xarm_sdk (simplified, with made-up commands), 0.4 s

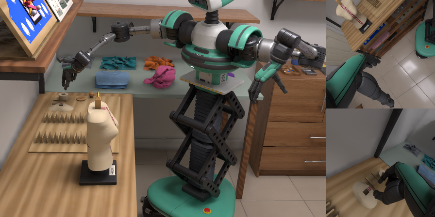R 514 -523 136, 20 -16 -97, -35 -93 9, 10, tips 15 29 125, 15 65 125, 6 44 74, -10 40 66, -21 39 60. L 338 494 362, -23 27 -93, -60 72 36, 96, tips 15 12 123, 21 -106 124, 4 -106 125, -13 -107 122, -28 -104 102. Base. Camera 1662 1096 910, -70 -58 -41, -66 75 6
right.set_servo_cartesian([513.5, -523.5, 136.3, 175.0, -14.3, -19.4])
right.set_gripper_position(90)
right.move_thumb(15.4, 28.9, 124.6)
right.move_index(15.4, 64.5, 125.0)
right.move_middle(6.2, 43.6, 74.3)
right.move_ring(-9.8, 40.1, 66.2)
right.move_little(-21.4, 38.8, 59.7)
left.set_servo_cartesian([338.4, 494.1, 362.2, 159.2, -0.2, -140.2])
left.set_gripper_position(850)
left.move_thumb(15.1, 12.0, 123.1)
left.move_index(21.1, -105.7, 124.2)
left.move_middle(4.0, -106.2, 125.3)
left.move_ring(-12.5, -106.9, 121.6)
left.move_little(-28.1, -104.4, 102.2)
base.move(0.0, 0.0, 0.0)

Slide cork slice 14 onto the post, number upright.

right.set_servo_cartesian([512.7, -546.5, 86.2, 173.9, -14.8, -37.8])
right.set_gripper_position(93)
right.move_thumb(15.3, 29.0, 124.7)
right.move_index(15.3, 64.9, 125.0)
right.move_middle(6.2, 43.6, 73.5)
right.move_ring(-9.9, 40.1, 65.6)
right.move_little(-21.2, 38.9, 59.8)
left.set_servo_cartesian([338.3, 494.3, 362.1, 159.2, -0.3, -140.2])
base.move(-0.1, -0.2, 0.0)
